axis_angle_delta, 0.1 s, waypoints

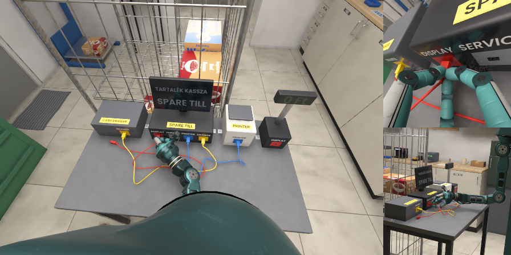R 446 285 49, 62 67 -41, 1 -53 -85, 5, tips 0 -10 152, 5 3 150, -14 8 153. Base. Head 17 54. Camera 97 20 725, 56 17 -81, 29 -96 0

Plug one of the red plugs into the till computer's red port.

position: 0.7 0.2 -0.5; rotation: 0.16 -0.97 -0.18 3.5; gripper: 0.0; thumb: 0.0 0.5 -0.2; index: -0.3 -0.1 -0.1; middle: 1.0 -0.6 -0.4
base: 0.0 0.0 0.0
head: 0.1 0.0
